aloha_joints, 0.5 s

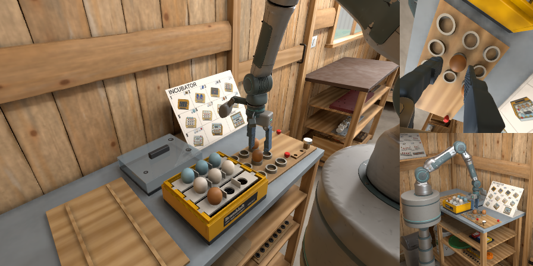R joints 1 52 109 -1 18 58, 533 -12 925, 0 0 -100, 86 52 0, 49. Torso joints 375. Base. Camera -115 449 1420, 82 -30 -49, -37 -93 -5
[0.022, 0.913, 1.908, -0.012, 0.320, 1.017, 0.54, 0.375, 0.000, 0.000, 0.000]

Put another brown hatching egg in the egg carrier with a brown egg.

[0.021, 1.004, 1.870, -0.014, 0.268, 1.021, 0.54, 0.375, 0.000, 0.000, 0.000]
